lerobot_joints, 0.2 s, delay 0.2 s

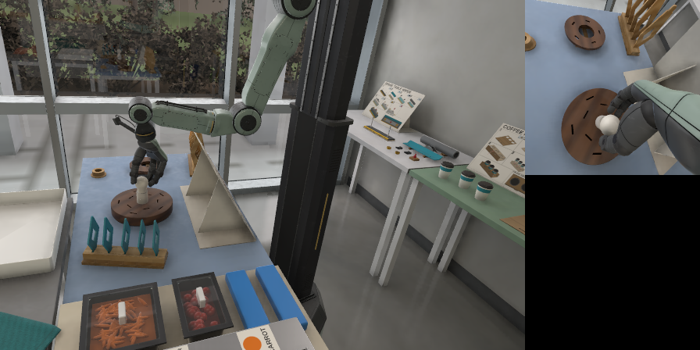R joints 15 12 88 -8 -109 136, 527 -143 880, 39 20 -90, -80 -40 -44, 51, tips 20 21 148, 31 91 150, 9 91 149, -14 49 78. Torso joints 792. Base. Camera 815 974 1486, -52 -73 -44, -84 53 11
{"j1.pos": 15.2, "j2.pos": 12.0, "j3.pos": 88.3, "j4.pos": -7.7, "j5.pos": -108.5, "j6.pos": 136.2, "grip.pos": 44, "thumb_x.pos": 20.1, "thumb_y.pos": 21.1, "thumb_z.pos": 148.5, "index_x.pos": 30.8, "index_y.pos": 90.8, "index_z.pos": 149.8, "middle_x.pos": 8.6, "middle_y.pos": 91.2, "middle_z.pos": 149.4, "ring_x.pos": -13.5, "ring_y.pos": 49.1, "ring_z.pos": 78.0, "t1.pos": 792.4, "forward.pos": 0.0, "left.pos": 0.0, "turn_left.pos": 0.0}

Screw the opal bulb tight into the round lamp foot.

{"j1.pos": 16.1, "j2.pos": 10.7, "j3.pos": 90.1, "j4.pos": -11.1, "j5.pos": -103.1, "j6.pos": 100.2, "grip.pos": 44, "thumb_x.pos": 20.0, "thumb_y.pos": 21.2, "thumb_z.pos": 148.5, "index_x.pos": 30.8, "index_y.pos": 90.6, "index_z.pos": 149.8, "middle_x.pos": 8.6, "middle_y.pos": 91.3, "middle_z.pos": 149.3, "ring_x.pos": -13.6, "ring_y.pos": 49.0, "ring_z.pos": 79.4, "t1.pos": 792.4, "forward.pos": -0.1, "left.pos": 0.0, "turn_left.pos": 0.0}
